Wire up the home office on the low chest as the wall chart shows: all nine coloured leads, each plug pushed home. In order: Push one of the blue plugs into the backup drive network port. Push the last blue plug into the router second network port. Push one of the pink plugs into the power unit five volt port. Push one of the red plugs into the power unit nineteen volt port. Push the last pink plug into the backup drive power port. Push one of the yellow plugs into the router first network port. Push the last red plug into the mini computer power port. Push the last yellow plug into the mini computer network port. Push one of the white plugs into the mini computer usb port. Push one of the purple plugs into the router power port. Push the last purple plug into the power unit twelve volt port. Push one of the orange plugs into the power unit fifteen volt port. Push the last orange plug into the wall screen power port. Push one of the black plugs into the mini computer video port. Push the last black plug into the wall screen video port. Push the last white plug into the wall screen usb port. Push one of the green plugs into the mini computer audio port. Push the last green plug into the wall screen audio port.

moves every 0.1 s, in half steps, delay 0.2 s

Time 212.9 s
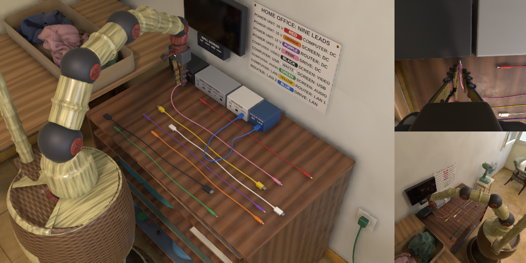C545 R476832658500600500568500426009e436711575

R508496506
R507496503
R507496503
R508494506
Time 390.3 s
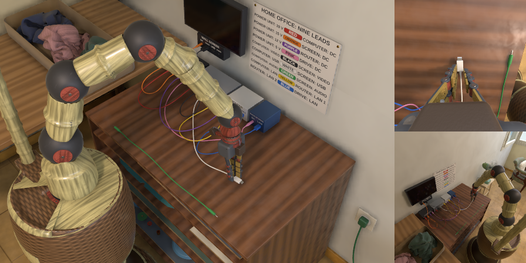C545 R520828524509599495441501419016e455674508

R391456517499462502500
R392458524501464503500
R395464534501464503500
R398470546499466502500
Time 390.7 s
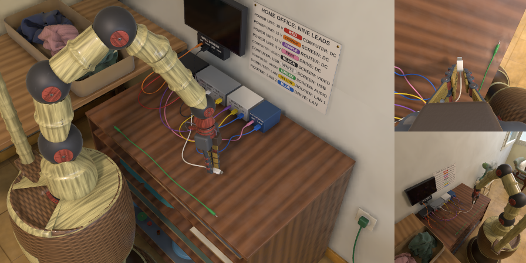C545 R501820526511599496462500408016e437664507

R401474556499470502500
R406478565501472503500
R410482571501474503500
R412484576501476503500
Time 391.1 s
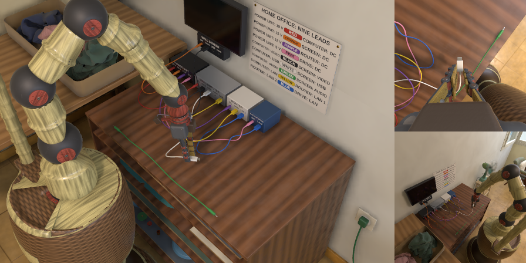C545 R479814538512599498486499401016e422658508

R411486578503476503500
R413486579503476503500
R416486577503476503500
R423486585501476503500
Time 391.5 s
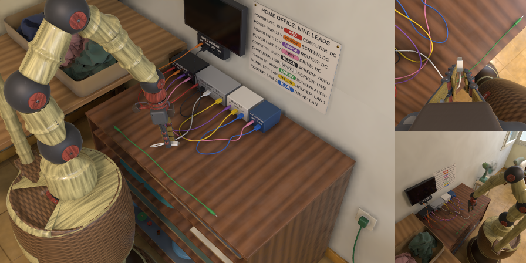C545 R463812552512599499501499400016e413656510

R434484592501474503500
R455484603503474503500
R478482610503474503500
R505484613503476503500
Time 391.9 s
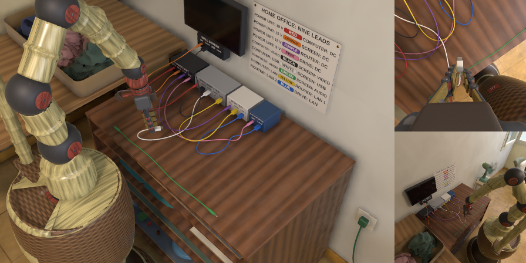C545 R448809570512599501519499402016e409657516

R530486610501478503500
R547486606502480501500
R557486602502482501500
R558484600503482499500
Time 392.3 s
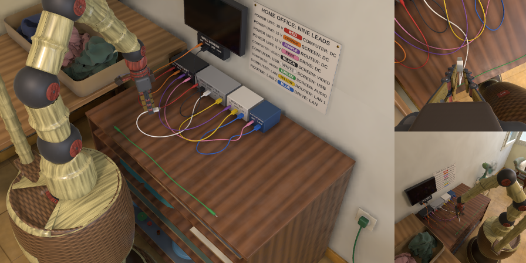C545 R452806595510599503536499407016e414660529

R559484598503482499500
R559486598503482499500
R559486598503482499500
R559486598503482499500
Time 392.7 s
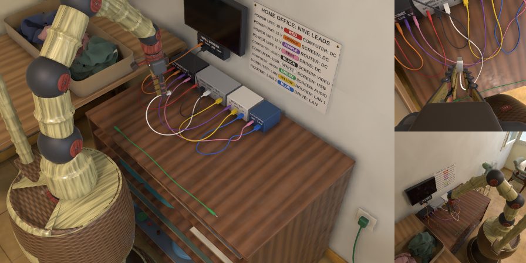C545 R462804613509599504546499411016e421666541

R559486598503482499500
R559486598503484499500
R559486598503484499500
R559486596503484499500
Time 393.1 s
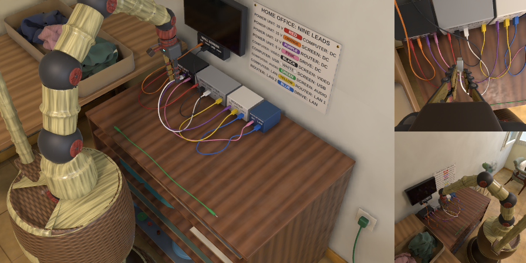C545 R474802633508599505557500418016e429676554

R560488594503484499500
R560494584503488499500
R561500571503492499500
R557504556
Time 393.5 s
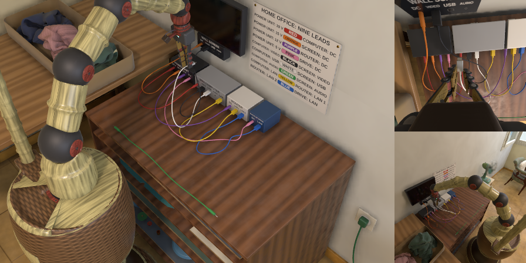C545 R488800656507600506567500425016e436689566

R549504544
R534500527
R522498516
R512494507
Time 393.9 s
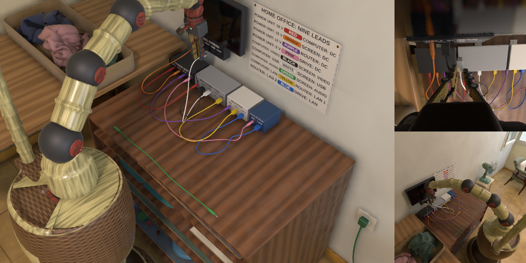C545 R497802665507599507568500427016e443701573

R507496505
hold
R501498498
hold
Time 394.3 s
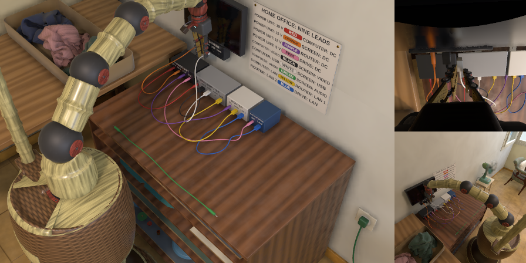C545 R500802667508599507568500427016e444703574

hold
hold
hold
hold
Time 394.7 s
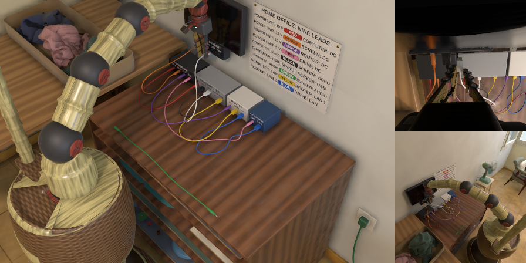C545 R500802667508599507568500427016e444703574

hold
R500496494
hold
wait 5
R501494498
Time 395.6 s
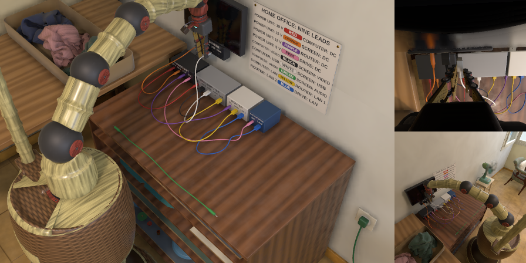C545 R500802667508599507568500427016e444703574

R504496502
R507496505
R507498505
R507496505
R507496503
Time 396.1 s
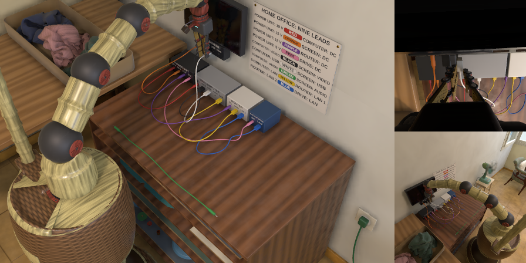C545 R501802668508599507568500427016e445705575

R507494503
R507496503501502498500
R507496505
R508496506
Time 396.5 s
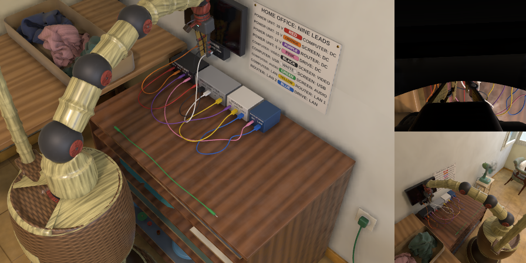C545 R503802669508599507568500426016e445707576

R512494507503498499500
R513494510503498497500
R511494509
R508494506
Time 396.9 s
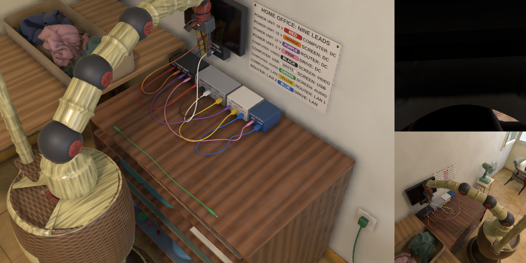C545 R504802670508599507568500426016e446709577

hold
hold
R504494502
R503496499503502499500
R501496498
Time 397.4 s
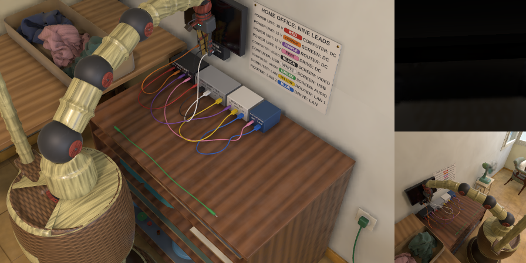C545 R504802671508599507568500427016e446710577

R500496496500500500500
R500496496500500500500
R499496497500500500510
R500496496500500500507
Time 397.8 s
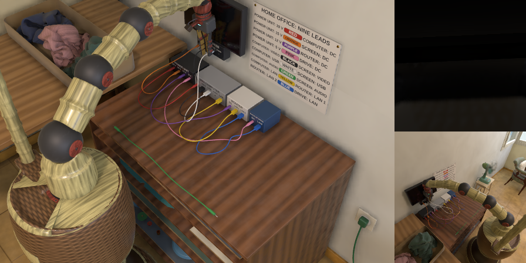C545 R504802671508599507568500426016e446709577

hold
hold
hold
hold
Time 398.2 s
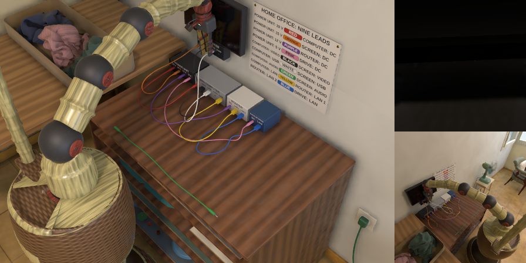C545 R504802671508599507568500426026e446709577

hold
R499496497
hold
hold
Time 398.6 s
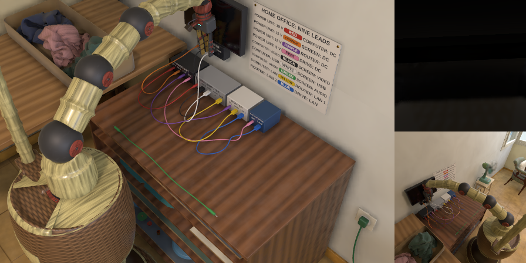C545 R504802671508599507568500426023e446709577

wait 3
R494480493
R490464487500500500521
R478458476
R462470460
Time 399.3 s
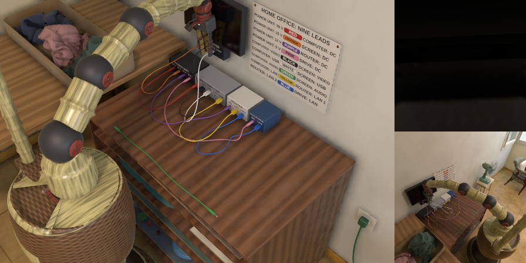C545 R503799670508599507568500426023e445706576

R442482446500498500500
R428490433500494500500
R419502423499480502500
R416512421498466504500
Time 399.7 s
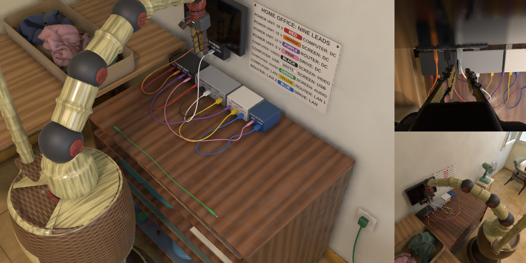C545 R493795661508599508569500428040e438691568

R414524421497456503500
R415528423494450504500
R416530421494446504500
R416528421495446502500
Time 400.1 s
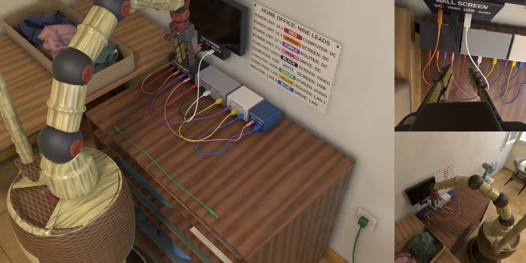C545 R475800645505600508587500450044e430679558

R416528421497446503500
R415528423495446502500
R415530423495446502500
R415530423495446502500
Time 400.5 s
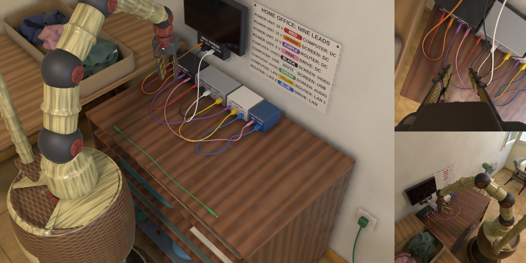C545 R458806630502600507599499486044e422672550

R418528422495446502500
R418530422496446500500
R416530421496446500500
R416530421496446500500
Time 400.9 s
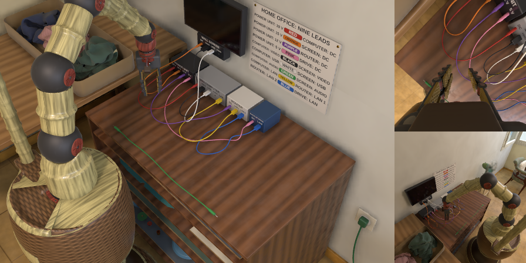C545 R443812616500600504598499520044e415668544

R417530424496448500500
R419536425496452500500
R428544433496462500500
R441550445497474501500
